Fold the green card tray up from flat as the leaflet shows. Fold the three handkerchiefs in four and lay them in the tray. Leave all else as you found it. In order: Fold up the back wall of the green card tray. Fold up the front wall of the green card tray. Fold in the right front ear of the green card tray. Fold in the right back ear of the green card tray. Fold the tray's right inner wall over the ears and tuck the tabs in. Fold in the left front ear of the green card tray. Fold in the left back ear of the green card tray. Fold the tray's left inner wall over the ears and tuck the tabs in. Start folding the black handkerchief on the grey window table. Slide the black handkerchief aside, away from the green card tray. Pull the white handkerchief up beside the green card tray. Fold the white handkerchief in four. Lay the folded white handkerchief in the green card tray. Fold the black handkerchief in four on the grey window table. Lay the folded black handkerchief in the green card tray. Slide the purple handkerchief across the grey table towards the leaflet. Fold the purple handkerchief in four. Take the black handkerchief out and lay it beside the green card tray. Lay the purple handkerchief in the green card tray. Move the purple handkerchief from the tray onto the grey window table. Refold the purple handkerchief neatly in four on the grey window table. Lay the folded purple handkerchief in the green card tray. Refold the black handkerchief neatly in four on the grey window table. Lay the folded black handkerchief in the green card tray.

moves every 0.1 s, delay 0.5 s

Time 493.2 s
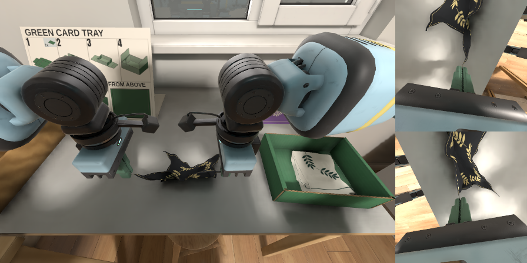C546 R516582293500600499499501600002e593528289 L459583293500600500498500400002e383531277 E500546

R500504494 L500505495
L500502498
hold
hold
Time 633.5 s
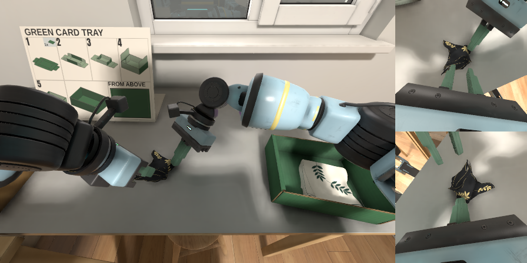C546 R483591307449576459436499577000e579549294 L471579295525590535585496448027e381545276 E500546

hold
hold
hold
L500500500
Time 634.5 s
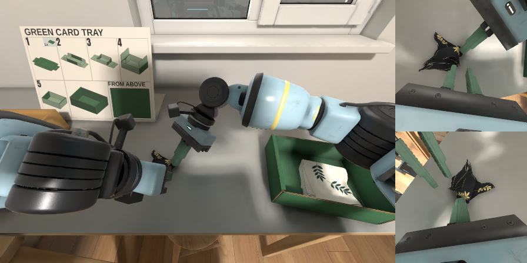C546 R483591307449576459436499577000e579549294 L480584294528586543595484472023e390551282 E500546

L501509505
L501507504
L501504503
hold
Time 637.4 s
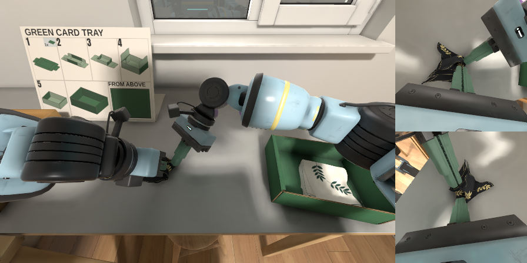C546 R483591307449576459436499577000e579549294 L478585301534584543594475476002e384553277 E500546

L494498510499499497500
L493499513499498496500
L492500514499498497500
L493500514499498497500
L492501515
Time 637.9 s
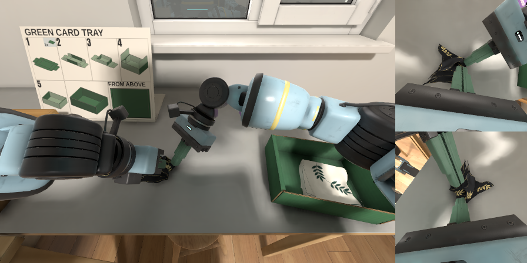C546 R483591307449576459436499577000e579549294 L477585303534584542593473477002e383553276 E500546

L491502515499498498500
L492503514499497498500
L492505513499497499500
L493507513499497499500
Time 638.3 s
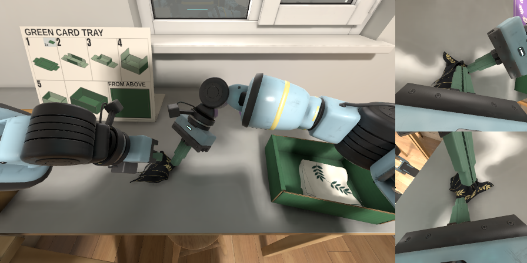C546 R483591307449576459436499577000e579549294 L474584308537583542593469479002e379554273 E500546

L493508512499497499500
L493510511499496498500
L494511510499496498500
L495510507499496499500
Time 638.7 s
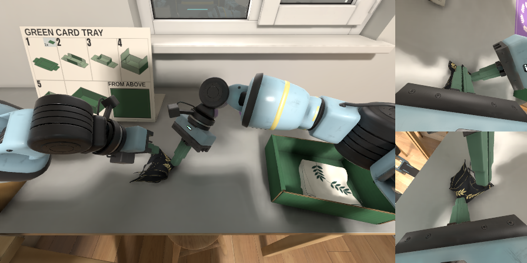C546 R483591307449576459436499577000e579549294 L471585314538583541592466483002e377555271 E500546

L496508505
L497505503500498500500
hold
hold
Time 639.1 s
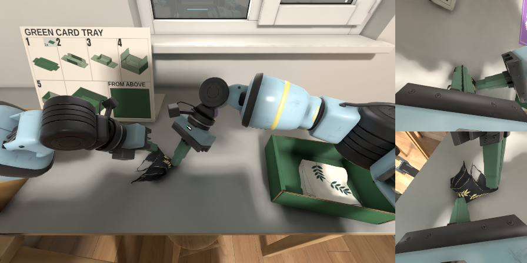C546 R483591307449576459436499577000e579549294 L469589319539583541592463487002e376556269 E500546

hold
hold
hold
hold
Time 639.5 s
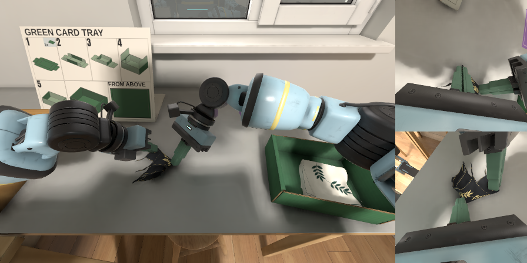C546 R483591307449576459436499577000e579549294 L468592320539582541592462490002e376558269 E500546

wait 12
L500501501e500496501
L501502500500499501512
hold
hold
hold
L498504500
hold
hold
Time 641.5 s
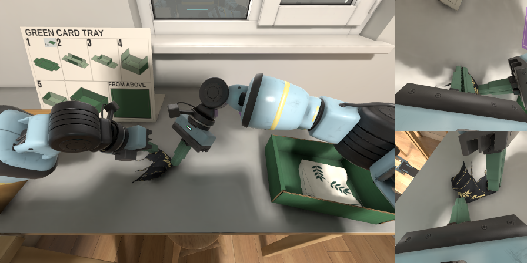C546 R483591307449576459436499577000e579549294 L468592320538582542592462490003e376557269 E500546

L496499500499500501504
L494494500499500501509
L492488500500501501500
L491485500500503502505
L489486499499507504500
L487488499498510506505
L486490500497512506500
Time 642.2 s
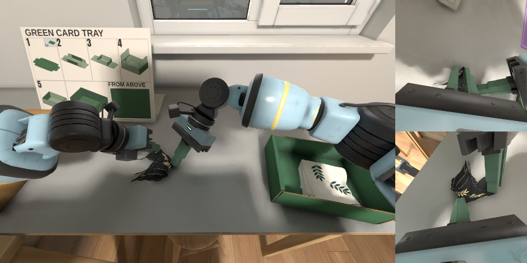C546 R483591307449576459436499577000e579550294 L468592320538583542592462491015e376557269 E500546

L485492500497512506505
L485493500498512507500
L485493500498511507506
L485492500498511507500
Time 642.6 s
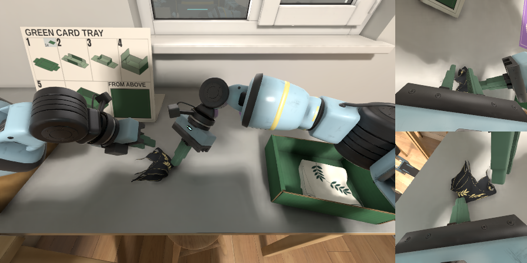C546 R483591307449576459436499577000e579549294 L464586320537584539593465486027e374554268 E500546

L485493500497512507505
L485493500497512506500
L485493500498511506500
L487494500499509505500
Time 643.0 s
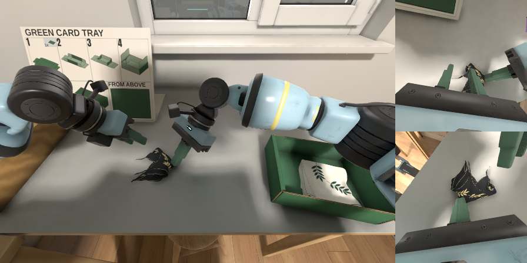C546 R483591307449576459436499577000e579549294 L458582319535589530592474470037e373550267 E500546

L491496501499506504500
L496498501499503502500
L499500500499501501503
hold
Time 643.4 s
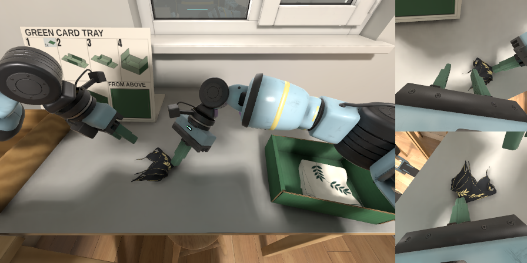C546 R483591307449576459436499577000e579549294 L451579319530593521587482455048e372547267 E500546

hold
hold
hold
L501501498500503501500e501496501
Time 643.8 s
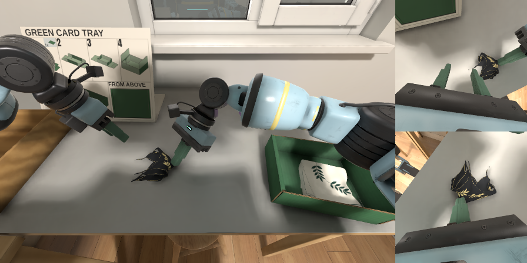C546 R483591307449576459436499577000e579549294 L447577320527595517584486447048e372546267 E500546

L503502495500507503507
L505502492500511505500
L506504490500514506510
L506504489500516506500
L506504488499516506505
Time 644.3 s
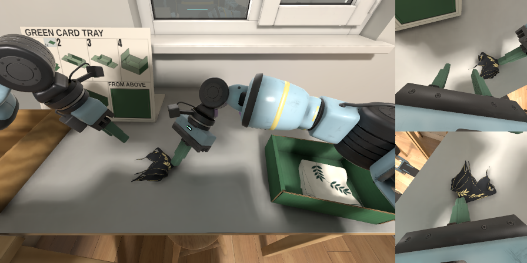C546 R483591307449576459436499577000e579549294 L447577319526595516583486446051e372546267 E500546

L506504488499516507500
L506504489499516507505
L506504489499516506500
L507505489499516506505
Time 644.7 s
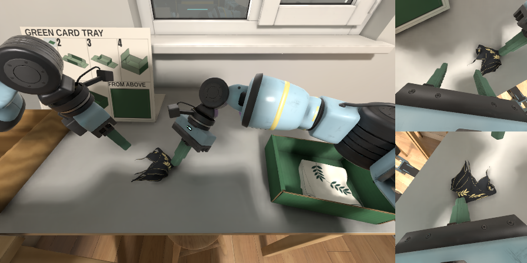C546 R483591307449576459436499577000e579549294 L449578316522597513575491435063e374545269 E500546

L507507490499515506500e508497508
L508509491499515506504
L509511491498516506500
L509512491497516506500
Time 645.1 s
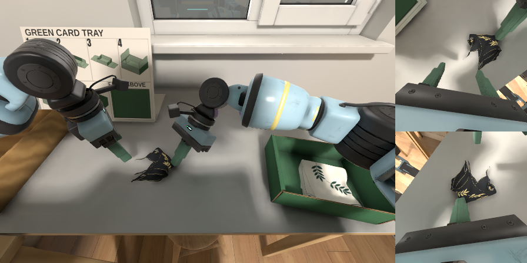C546 R483591307449576459436499577000e579549294 L452580310514599507555498417073e377545272 E500546

L507510494498512504500
L505508496499509503500
L502504498
L501501499499501501503
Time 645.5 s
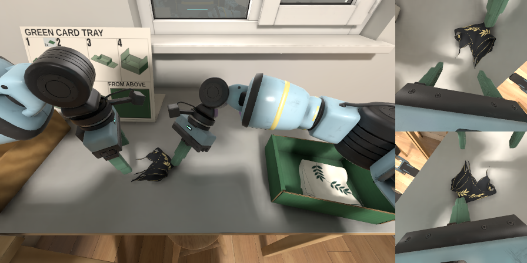C546 R483591307449576459436499577000e579549294 L455583306506600503534501406082e381544276 E500546

hold
L500500501500500500500
hold
hold
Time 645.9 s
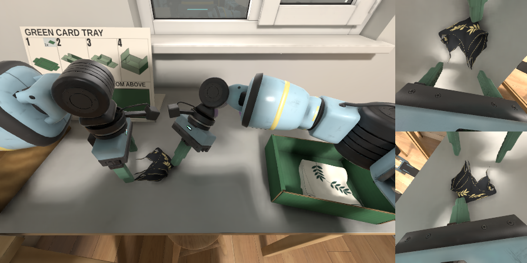C546 R483591307449576459436499577000e579549294 L458587303500600500517500402082e385545279 E500546

hold
L501508501500500500510
L501515502
L501518502
L501516502
L501510501
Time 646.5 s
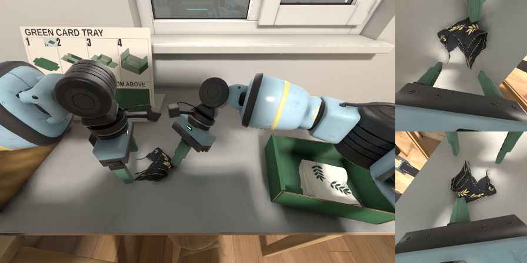C546 R483591307449576459436499577000e579549294 L458587303500600500517500402085e386545280 E500546

hold
hold
hold
L500500500500500500489
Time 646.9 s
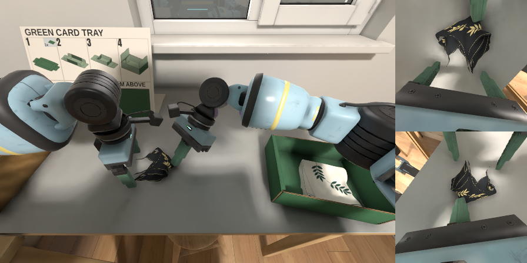C546 R483591307449576459436499577000e579549294 L458592303499600500517500402095e386548279 E500546

L500500499500500500479
L500500498
L500500498500500500489
L500500498
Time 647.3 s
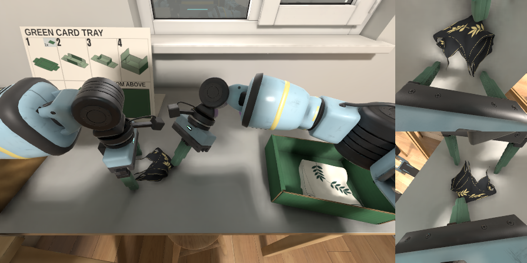C546 R483591307449576459436499577000e579549294 L458594304500600500517500402095e386549279 E500546

L500501498500500500490
L500501498
L500500498500500500490
L501500498
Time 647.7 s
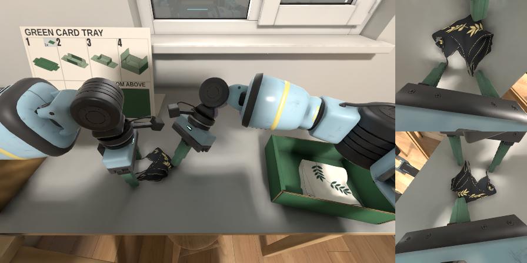C546 R483591307449576459436499577000e579549294 L458594303500600500517500402067e386549279 E500546

L501500498500500500490
L501500498500500500490
L500500498500500500490
L500500499500500500490
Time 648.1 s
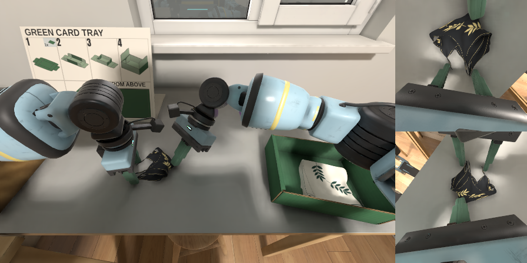C546 R483591307449576459436499577000e579549294 L458594302500600500517500402046e385549279 E500546

L500501499499500500490
L500501498499500500490
L500500498500500500490
L500500499500500500497
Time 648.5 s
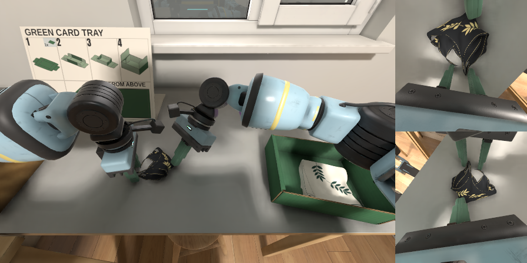C546 R483591307449576459436499577000e579549294 L459594301500600500517500402033e385549279 E500546

hold
hold
R503500501 L500498501
R505495503 L500496501500500500504
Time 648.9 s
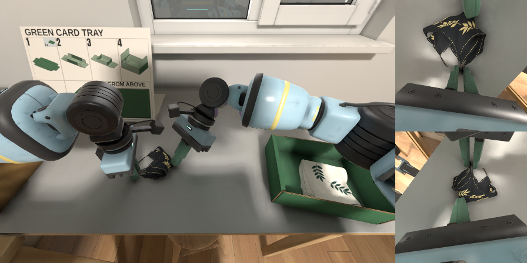C546 R483591307449576459436499577000e579549294 L459594300500600499517499402013e385550279 E500546

R505490504500503499500 L499493500
R503488503500506498510 L499492500
R501491502500510498507 L499493501
R498495501500514498508 L499495503500500499504e498494499
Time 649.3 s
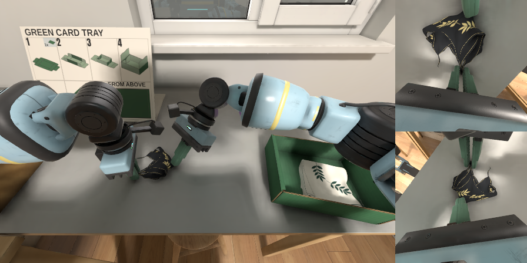C546 R483591307450576459436499577000e579549294 L459594300500600499517499402010e385550279 E500546

R497497500500516497500 L499496504501501498500
R496498499500516497503 L500497505501501496500
R496499498500516497500e507486498 L500497504501502495500
R497498499500516497503e507484498 L500497505501502494504
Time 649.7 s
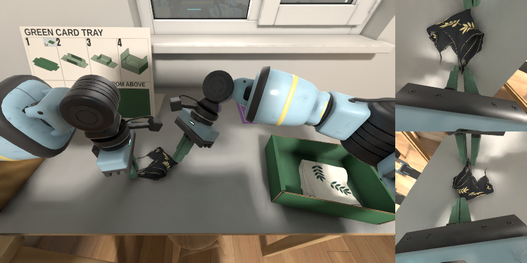C546 R485587308449577462441501581008e581547293 L458591300500600500517500402014e385548279 E500546

R497498499500516497500 L501497504501502494500
R497499499500516497503 L501497505500501495500
R497498499500516498500 L501497506501502495500
R497499499500516498503e500481498 L501498506501502495503
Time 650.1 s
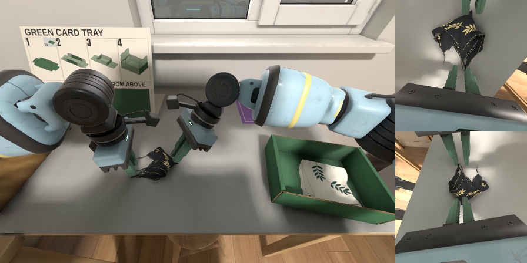C546 R484586308445579474462503592009e585544293 L458589302504600500516500401018e384547278 E500546

R497499499500516497500 L501499506501502494500
R497499498500516497500 L501499506501501494500
R497499498499516497500 L501500507501501495500
R497498499499516497505 L502500507501502495503
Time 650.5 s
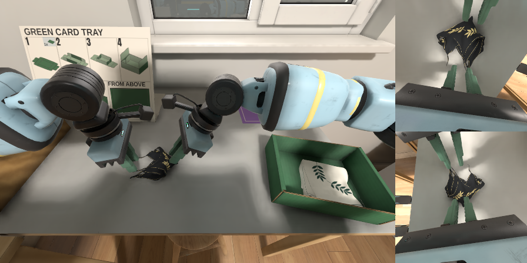C546 R482585307444582488485504599015e587537292 L458588304512599501513499401022e381547276 E500546

R498499499500516497500 L502500507501502495500
R498499498500516497503e489480498 L502499507500501495500
R498498498500516497500 L503499507500500495500
R498499498500517497500 L502500507501500494500
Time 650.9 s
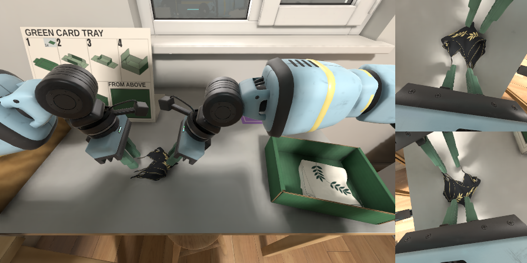C546 R481586307446584501510505599018e586530291 L459588307520598502511500401025e379549274 E500546

R498501499500516497500 L503501508501500494500
R498503499500515498500 L503502508501500495500
R499506499500509499500 L504502507500500496500
R500508499499503499503 L502501505500500497500
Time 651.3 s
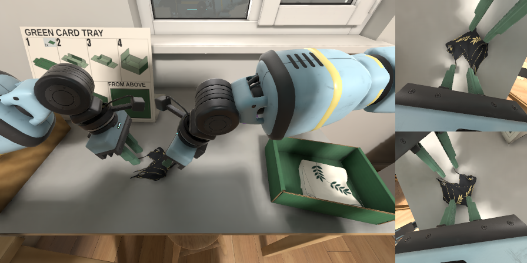C546 R480585306452587513534504594026e582522291 L460587310528596502509499400028e378550273 E500546

R500506499e497499500 L502501503
R500502500500500500500
hold
hold
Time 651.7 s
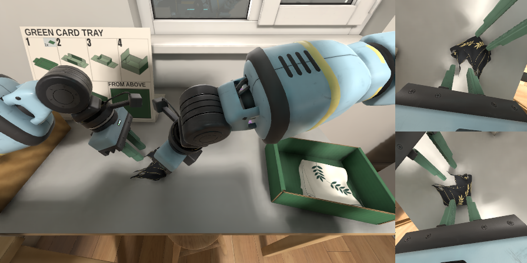C546 R479586305460588524554502584026e576516290 L461588313535594503508500400028e377552272 E500546

hold
hold
R500501499500502500503 L500502500
R500502499500505500507 L500504499
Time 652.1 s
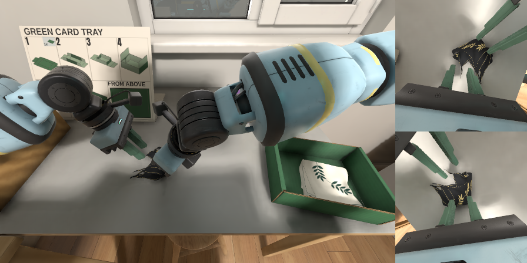C546 R479587305460589523555502584029e575516290 L462588314537593503508500400028e378553272 E500546

R501503499500508500500 L500506499
R501504499500509500500 L500507500
R500506498500507500500 L500508500
R500507499 L500508500
R500506499 L500507500
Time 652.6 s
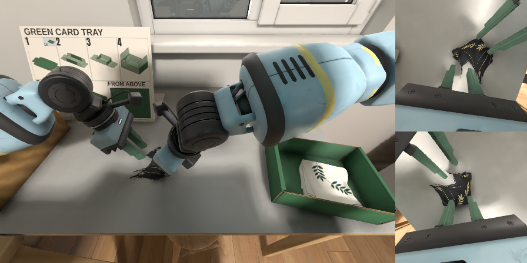C546 R479587305461589524557502582036e575516290 L462588314537593503508500400028e378553272 E500546

R500505500 L500505500
hold
R500501500
hold
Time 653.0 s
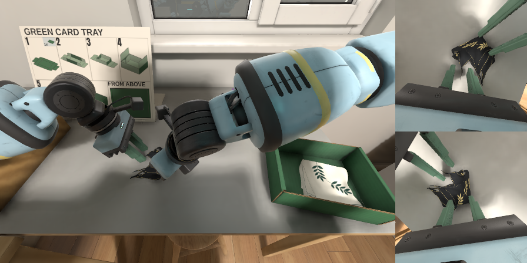C546 R480590304464589529565502576036e573516291 L462591314537593503508500400028e377554271 E500546

hold
R500501500
R500504500
R500507500
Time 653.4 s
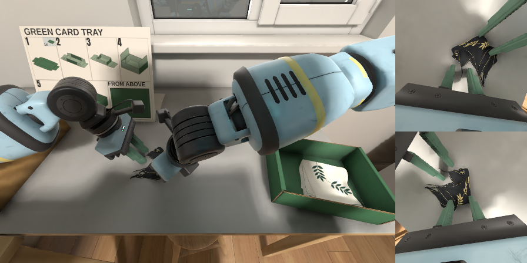C546 R480591304464589529565502576036e572517291 L462593314537593503508500400028e377555271 E500546

R500508500
R500509500
R500510500
R500511500 L500501501
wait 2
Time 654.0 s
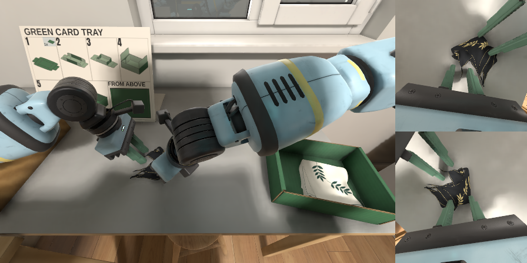C546 R480592305464588529565502576036e572517291 L462593314537593503508500400028e377555271 E500546

hold
R500512500 L500500501500500500487
hold
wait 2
L499501501500500500485
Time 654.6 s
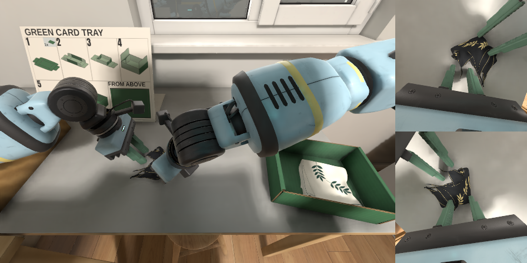C546 R480592305463588530565501576036e572518292 L462593314537593503508500400028e377555271 E500546

hold
hold
hold
hold
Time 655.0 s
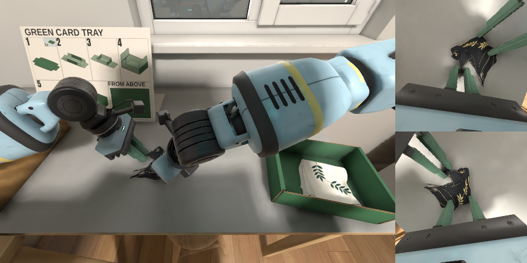C546 R480592305463588530565501576036e572518292 L462593314537593503508500400015e377555271 E500546

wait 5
L500501502
hold
hold
hold
L499500499500499499500
L498498497500497499500
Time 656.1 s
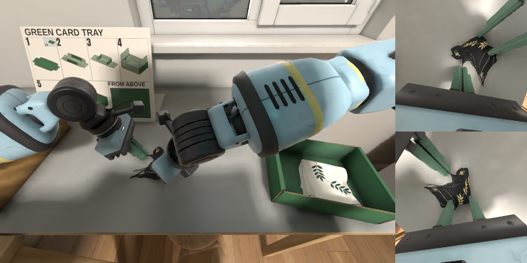C546 R480592305463588530565501576036e572518292 L462593314537593503508500400002e377555271 E500546

L498498494500496498500
L499499492500495498500
L499500491500494498500e493496492
L499500490500494499500
L500500490500494499500
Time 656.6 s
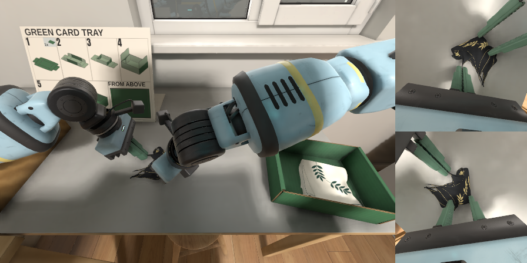C546 R480592305463588530565501576036e572518292 L462593314537593503509500400002e377555271 E500546

L501501491500494499500
L501501491500494499500
L501501491500494499500
L501501493500495499500
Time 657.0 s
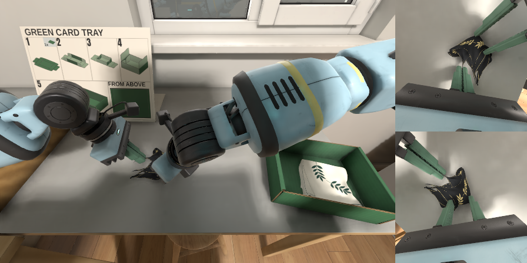C546 R480592305463588530565501576036e572518292 L461592310539592507516500401002e374555268 E500546

L500501495499496499500
hold
L500501500
hold
